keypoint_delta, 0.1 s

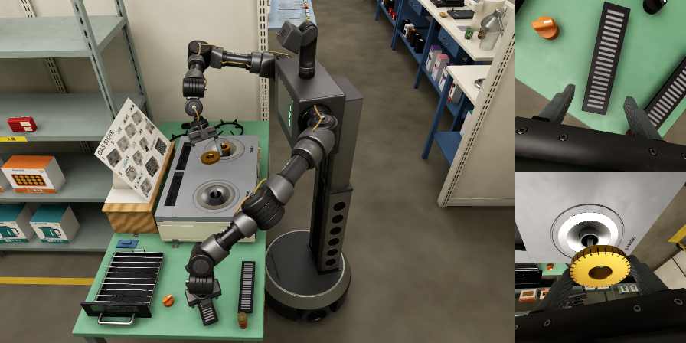R -228 949 1204, 26 85 -45, 90 -6 43, 80. L -225 1178 689, -11 96 27, 93 0 37, 74. Base. Camera 2120, -2 65 76, 100 4 0

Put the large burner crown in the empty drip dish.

R508534454501504513482511507 L500500500 B500500500
